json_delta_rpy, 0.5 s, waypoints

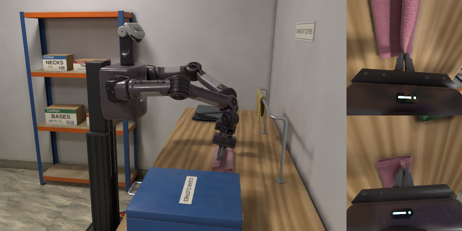R 553 -111 59, -20 0 -98, -98 0 20, 4. L 554 114 60, -20 0 -98, -98 0 20, 4. Base. Camera 599 -1599 674, -18 95 -26, 98 18 0

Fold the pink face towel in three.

{"right": {"position": {"x": 21.4, "y": 0.3, "z": -16.2}, "rotation": {"roll": -0.1, "pitch": 2.3, "yaw": 0.0}, "grip": 0.02}, "left": {"position": {"x": 21.2, "y": -0.6, "z": -15.3}, "rotation": {"roll": 0.3, "pitch": 2.4, "yaw": 0.0}, "grip": 0.03}, "base": {"forward": 0.0, "left": -0.2, "turn_left": 0.0}}
